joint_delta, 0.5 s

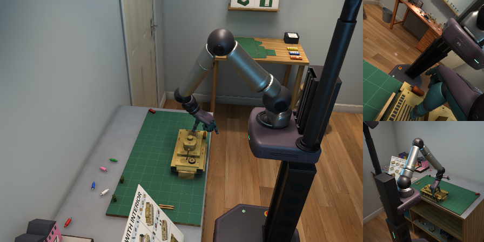R joints -11 46 -24 108 10 67 161, 350 -73 110, 0 0 -100, -100 0 0, 71, tips 15 -12 123, 15 106 124, 6 43 75, -10 40 66, -21 40 60. Torso joints 801. Base. Camera 291 1112 1010, 12 -81 -58, -99 -15 0

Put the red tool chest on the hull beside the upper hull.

R510513495455470523468470t500521501i500477501m500500499r500500500l499500500 B500500500
